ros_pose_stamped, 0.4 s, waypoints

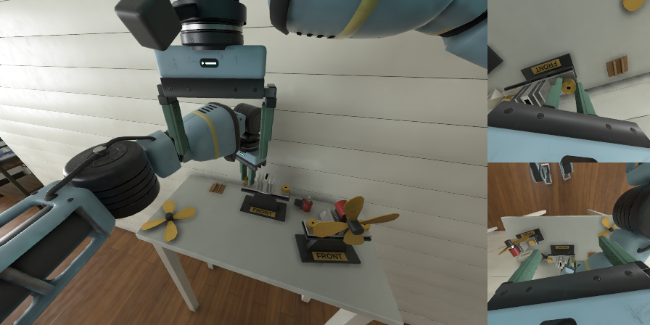R 428 56 1162, 0 0 -100, 0 100 0, 110. L 644 27 924, 0 0 -100, 69 72 0, 26. Base. Head 4 34. Camera 220 7 1277, 83 6 -56, 8 -100 0
right_pose: {position: {x: 0.4283, y: 0.0557, z: 1.1619}, orientation: {x: 0.000, y: 1.000, z: 0.000, w: 0.001}}
right_gripper: {position: 0.1100}
left_pose: {position: {x: 0.6439, y: 0.0274, z: 0.9242}, orientation: {x: -0.373, y: -0.928, z: -0.001, w: 0.002}}
left_gripper: {position: 0.0258}
base: {forward: 0.0000, left: 0.0000, turn_left: 0.000}
head: {pan: 0.078, tilt: 0.592}

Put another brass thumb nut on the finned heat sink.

right_pose: {position: {x: 0.4285, y: 0.0557, z: 1.1619}, orientation: {x: 0.000, y: 1.000, z: 0.001, w: 0.001}}
left_pose: {position: {x: 0.6438, y: 0.0275, z: 0.9232}, orientation: {x: -0.596, y: -0.803, z: -0.003, w: -0.002}}
left_gripper: {position: 0.0141}
base: {forward: -0.0001, left: -0.0001, turn_left: 0.000}
head: {pan: 0.081, tilt: 0.593}
